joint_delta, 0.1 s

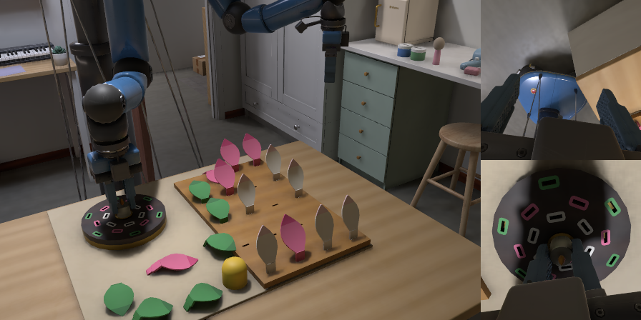R joints 76 -5 108 1 -103 -27, 160 -532 60, 1 -1 -100, -76 -65 0, 27. L joints -22 32 82 0 -113 21, 571 22 191, 0 0 -100, 0 -100 0, 94. Torso joints 747. Base. Camera 581 -1303 581, -18 87 -45, 98 19 -3

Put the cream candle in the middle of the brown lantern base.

R500499491500511500494 L500501499500500500500
